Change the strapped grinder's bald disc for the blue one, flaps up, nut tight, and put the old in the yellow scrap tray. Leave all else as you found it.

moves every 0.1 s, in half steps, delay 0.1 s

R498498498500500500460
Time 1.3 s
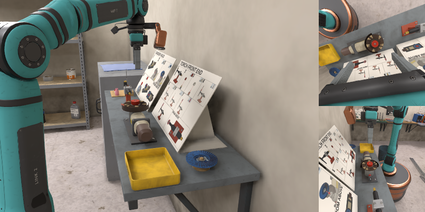C519 R476546517500600500485500599110

R498502498500510500460
R496508499500526500460
R496520501500552500500
R493532505500576500500
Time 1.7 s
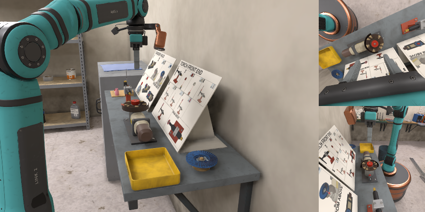C519 R476547517500600500495500600067

R492540507500596500500
R492546507500608500500
R490548506500614500500
R490548506500616498500
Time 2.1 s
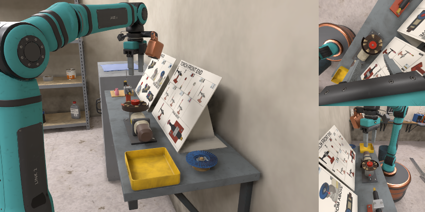C519 R475555519500600500552500586067

R490548508500616498500
R492550508500616500500
R492548508500612500500
R492548507500604500500
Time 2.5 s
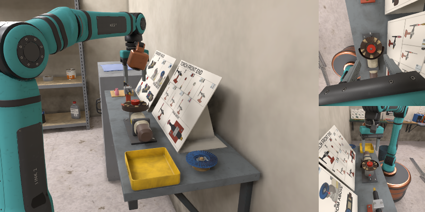C519 R474564521500600500595500530067

R493542505500582500500
R496536501502556500500
R498524500502530500500
hold
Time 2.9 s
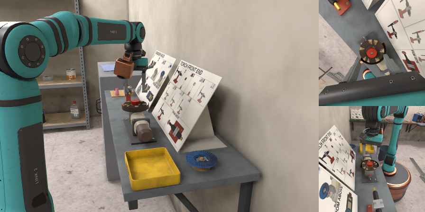C519 R473572522500600500599500483067

hold
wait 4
R497496495
hold
hold
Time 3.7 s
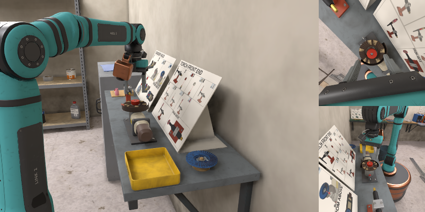C519 R473573522500600500598500480067

R497496497
hold
hold
R498520498
R500542500
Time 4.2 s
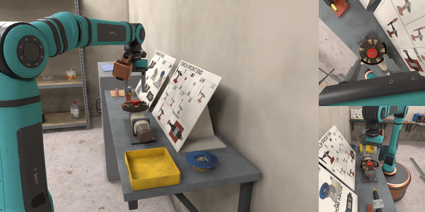C519 R473573522500600500598500480067

R500560500
R500560500
R498548498500500500500
R498532498
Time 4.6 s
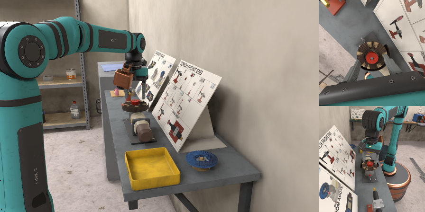C519 R473583522500600500598500480067

R498516498
hold
hold
R498496498500500500460
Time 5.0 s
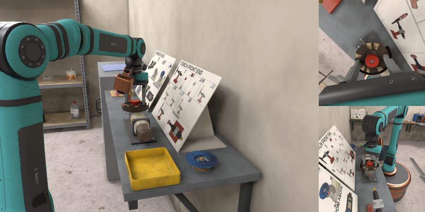C519 R473586522500600500598500480067

R498496498500500500460
R498496498500500500460
R497498497500500500463
R497498497500492500500
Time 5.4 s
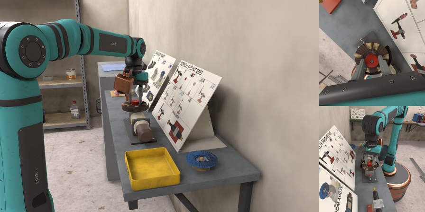C519 R473586522500600500598500480037

R498498498500454500500
R498496498500408500500
R498496498500378500500
R497496497500368500500
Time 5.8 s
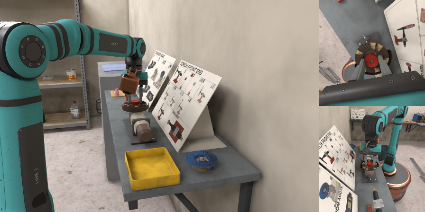C519 R473586522500600500599500515037

R496496499500366500500
R496496499500364500500
R497496497500364500500
R497496497500364500500
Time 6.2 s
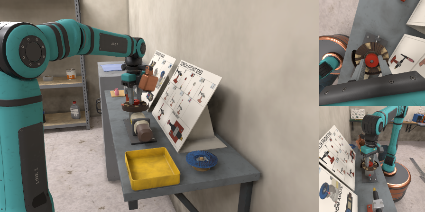C519 R473586522500600500556500583037

R497496497500366500500
R497496497500366500500
R497494497500366500500
R497494497500364500500
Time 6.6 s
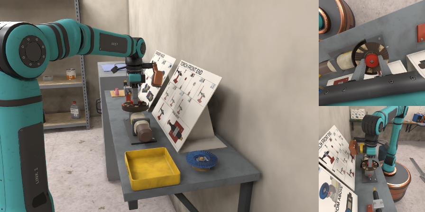C519 R473586522500600500476500597037

R497494497500364500500
R497494497500364500500
R497494497500364500500
R497494497500366500500
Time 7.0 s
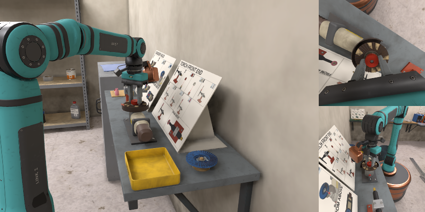C519 R473586522500600500411500547037

R497494497500366500500
R497494497500366500500
R497494497500364500500
R497494497500364500500
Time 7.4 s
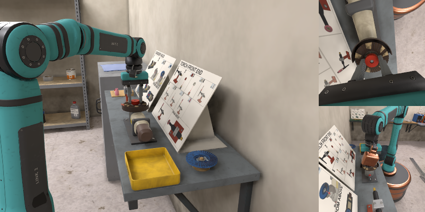C519 R473586522500600500406500466037

R497492497500364500500
R497492497500366500500
R498492498500366500500
R498492498500364500500
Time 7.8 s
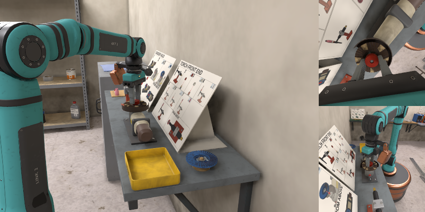C519 R473586522500600500463500407037

R498492498500364500500
R498492498500364500500
R497492497500366500500
R497492497500372500500
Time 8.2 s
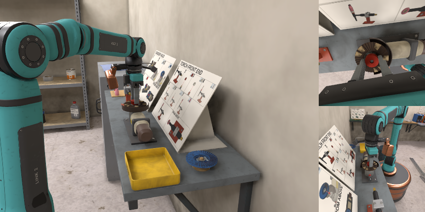C519 R473586522500600500544500410037

R497492497500412500500
R498492498500456500500
hold
hold
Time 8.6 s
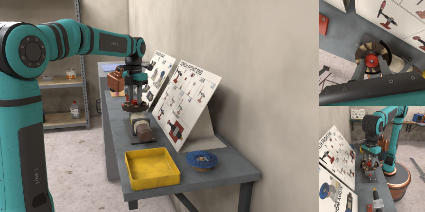C519 R473586522500600500581500442037

hold
R498492498500500500515
R497492497500500500512
hold
R498498500
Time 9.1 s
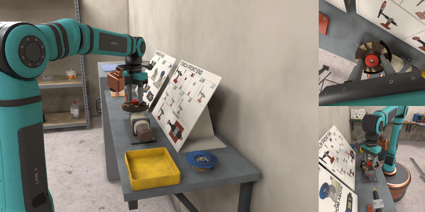C519 R473585522500600500582500442049

R500500500500508500500
R498498498500546500500
R498498498500590500500
R498498498500622500500
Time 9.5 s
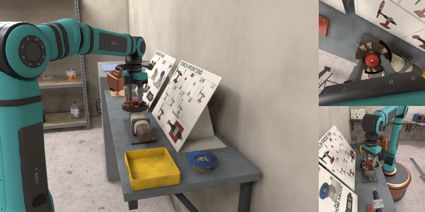C519 R473585522500600500577500436049

R498498498500632500500
R498498498500634500500
R498498498500636500500
R498498498500636500500
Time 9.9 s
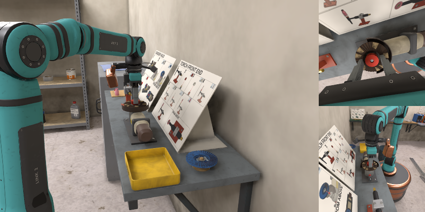C519 R473585522500600500510500400049

R498498498500636498500
R498498498500634498500
R498498498502634498500
R498498498502634498500
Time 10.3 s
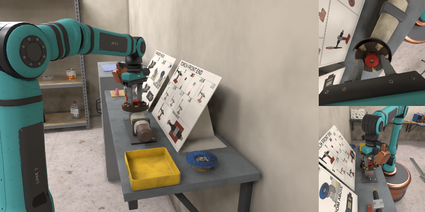C519 R473586522500600499432499427049

R498498498502636500500
R497498497500636500500
R498498498500634500500
R498498498500634498500
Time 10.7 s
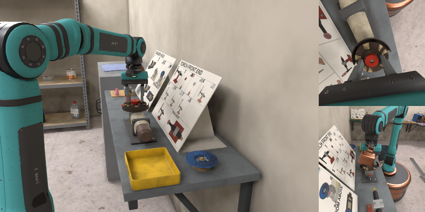C519 R473586522499600500400499502049

R498498498500634498500
R497498497500636500500
R498498498500636500500
R498498498500634500500
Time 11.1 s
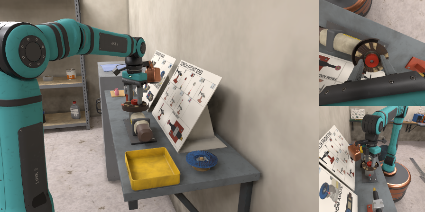C519 R473586522500600500434500575049

R498498500500634500500
R498498500500634500500
R498498498500628500500
R498498498498588500500
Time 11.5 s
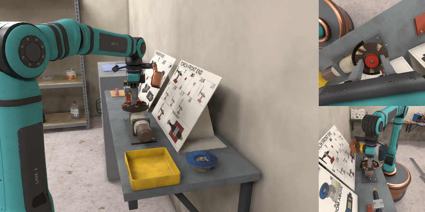C519 R473586522499600500512500599049

R498498498498544500500
hold
R498498498500502500460
R498496498500500500460
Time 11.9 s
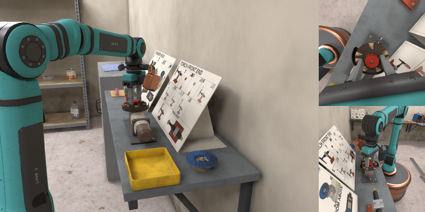C519 R473586522500600500549500587049

R498496498500500500460
R498496498500500500490
R498496498500492500490
R498496498500452500490
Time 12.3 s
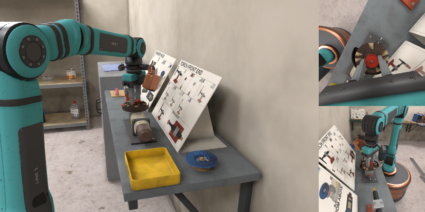C519 R473586522500600500549500587036

R498496498500408500500
R498496498500378500500
R498496498500368500500
R498494498500366500500
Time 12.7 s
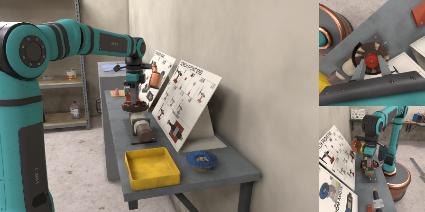C519 R473586522500600500506500600036

R498494498500366500500
R498494498500366500500
R498494498500364500500
R498494500500364500500
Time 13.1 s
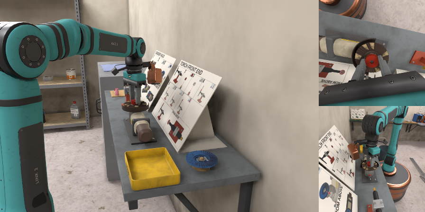C519 R473586522500600500431500572036

R498494500500364500500
R498494500500366500500
R498492500500366500500
R498492500500364500500
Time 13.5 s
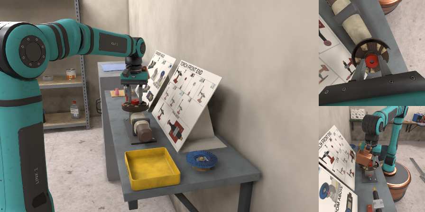C519 R473586522500600500400500496036

R498492500500364500500
R496492499500364502500
R496492499500366502500
R496492499500366502500
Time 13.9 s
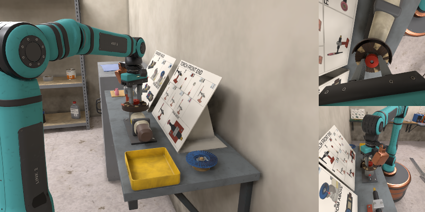C519 R473586522500600500436500423036

R496492499500364500500
R497490497500364500500
R497490497498364500500
R497490497498366500500
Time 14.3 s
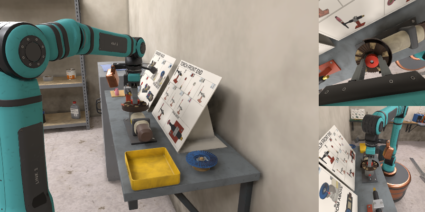C519 R473586522500600500514500401036

R497490497498374500500
R497490497498412500500
R497490497498456500500
hold
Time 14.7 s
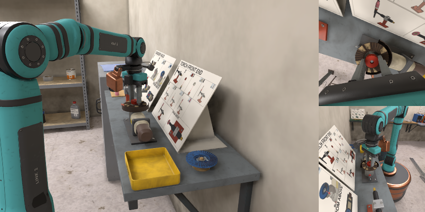C519 R473586522500600501578500437036

hold
R497490497500500500500
hold
hold
R497490497500500500514
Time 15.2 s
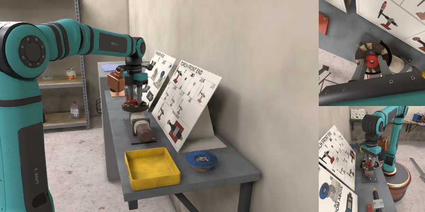C519 R473586522500600500582500442036

R497490497500500500513
hold
hold
R498500498498508500500
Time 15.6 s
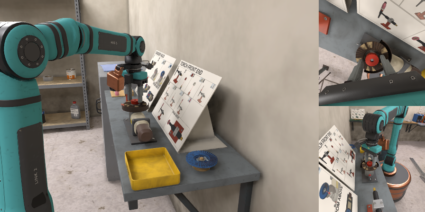C519 R473585522500600501582500443049

R498498498500548500500
R498498498500592500500
R498498498500622500500
R498498498500632500500
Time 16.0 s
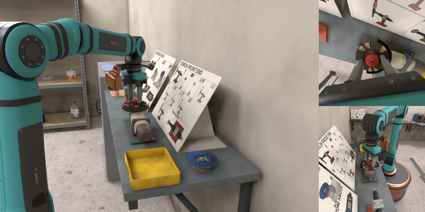C519 R473585522500600500565500424049

R498498498500634500500
R498498498502636500500
R498498498502636500500
R498498498502636500500
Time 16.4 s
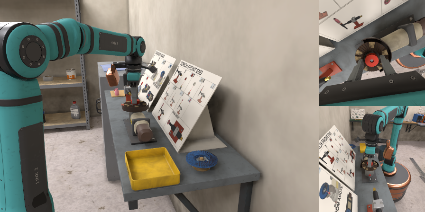C519 R473585522500600499488499401049

R498498498500634500500
R498498498500634500500
R498498498500634498500
R498498498500636498500
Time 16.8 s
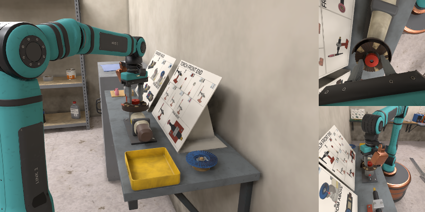C519 R473585522499600499418499442049

R498498498500636498500
R498498498500634500500
R498498498500634500500
R498498498500634500500
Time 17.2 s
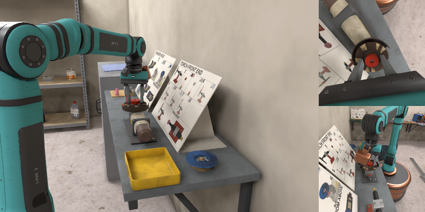C519 R473585522500600500402500522049

R498498498500636498500
R498498498500636498500
R496498499500634498500
R496498499500634500500
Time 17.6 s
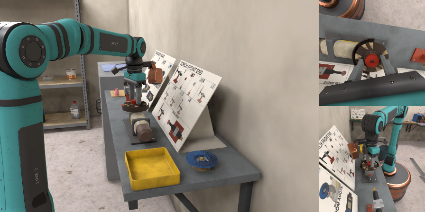C519 R473586522500600500451500587049

R498498498500634500500
R498498498500628500500
R498498498500588500500
R498498498500544500500
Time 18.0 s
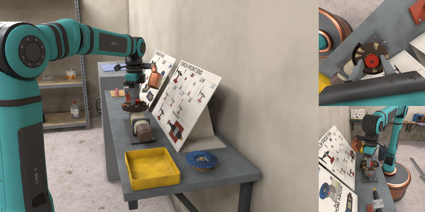C519 R473586522500600500531500595049

hold
R498498498500502500460
R498498498500500500460
R498498498500500500463
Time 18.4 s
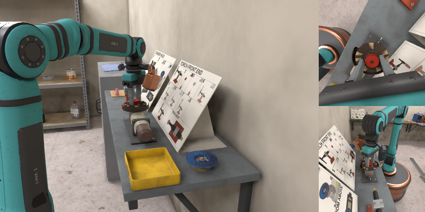C519 R473586522500600500549500587038

hold
R498498498500492500500
R498496498500452500500
R498496498500408500500
R498496498500378500500
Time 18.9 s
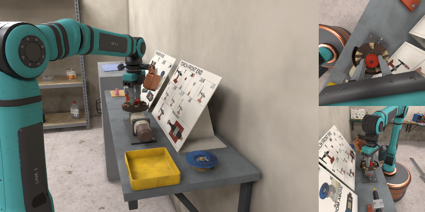C519 R473586522500600500542500591037

R498496498500368500500
R498496498500366500500
R498496498500366500500
R498494498500366500500
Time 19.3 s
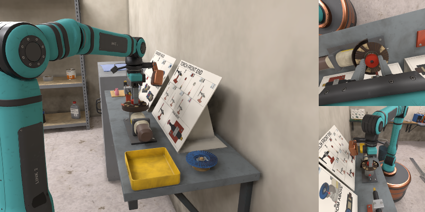C519 R473586522500600500465500594037

R498494498500364500500
R498494498500364500500
R498494498500364500500
R498494500500366500500
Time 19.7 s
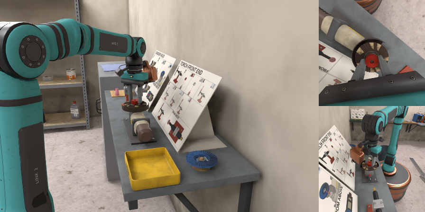C519 R473586522500600500407500537037

R498494500500366500500
R496492499500366500500
R496492499502364500500
R496492499502364500500
